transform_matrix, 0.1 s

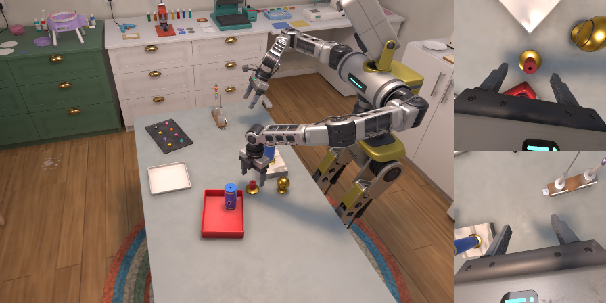R 441 -280 984, 43 -2 -90, -5 -100 0, 76. L 544 88 868, 0 0 -100, -47 88 0, 82. Base. Camera 906 973 1787, -21 -74 -64, -96 28 0
right matrix: 0.900 -0.047 0.434 0.441 -0.042 -0.999 -0.021 -0.280 0.435 0.001 -0.901 0.984; gripper: 0.076
left matrix: -0.882 -0.472 -0.001 0.544 -0.472 0.882 0.000 0.088 0.001 0.001 -1.000 0.868; gripper: 0.082
base: 0.000 0.000 0.000

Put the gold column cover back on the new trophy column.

right matrix: 0.899 -0.048 0.435 0.441 -0.043 -0.999 -0.022 -0.280 0.435 0.001 -0.900 0.984
left matrix: -0.882 -0.471 -0.001 0.544 -0.471 0.882 0.000 0.088 0.001 0.000 -1.000 0.861
